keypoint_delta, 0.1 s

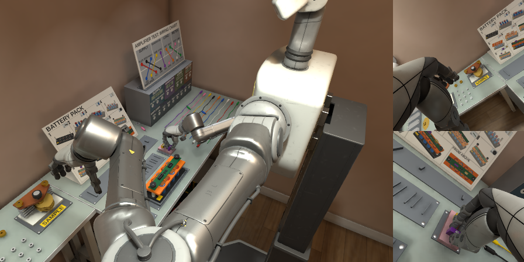R -84 980 1105, -6 100 4, -88 -7 47, 5, tips 16 38 134, 26 59 136, 7 59 136, -11 43 71. L -274 590 521, 0 100 0, 89 0 -46, 104, tips 9 10 133, 25 -112 135, 7 -113 135, -11 -113 131. Base. Camera 1013, 3 62 79, 100 -5 0

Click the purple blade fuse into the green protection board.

R500500500496500502505501497t507548472i495478488m498476486r500500497 L500500500 B500500500
